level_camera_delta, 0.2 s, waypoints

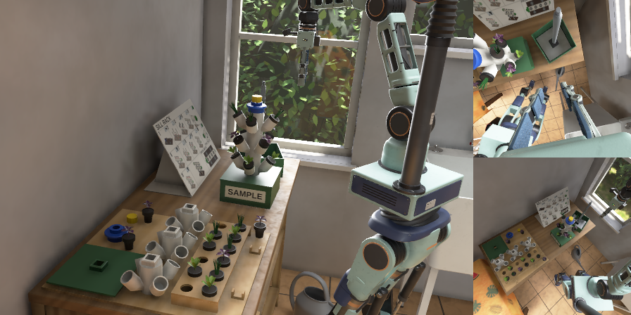R 272 369 1819, 0 100 0, 24 0 97, 44. Base. Camera 790, 2 36 93, 100 -5 0

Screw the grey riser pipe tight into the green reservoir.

R500500500499500501500 B509506500
